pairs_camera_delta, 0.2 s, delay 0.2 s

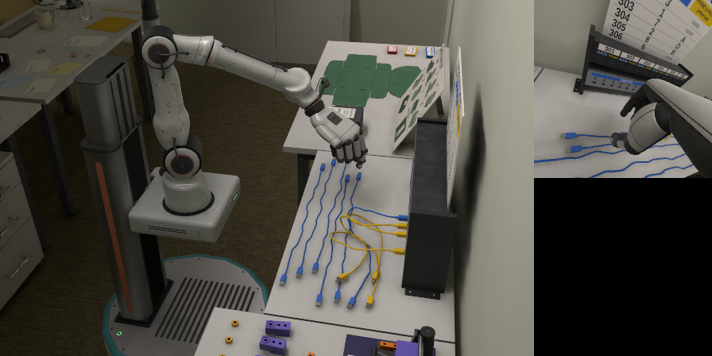R 257 -55 1899, 22 77 60, 74 26 -62, 27, tips 21 33 177, 21 100 179, 9 62 105, -14 57 94, -31 55 84. Base. Camera 1144, -3 -83 -55

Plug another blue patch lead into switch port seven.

position x=+15 y=-15 z=+59 rotation rx=-3.1 ry=-16.2 rz=-4.7 grip=+1 thumb thumb_x=+0 thumb_y=+0 thumb_z=+0 index index_x=+0 index_y=+0 index_z=+0 middle middle_x=+0 middle_y=+0 middle_z=+0 ring ring_x=+0 ring_y=+0 ring_z=+0 little little_x=+0 little_y=+0 little_z=+0 | base forward=+0 left=+0 turn_left=+0.0
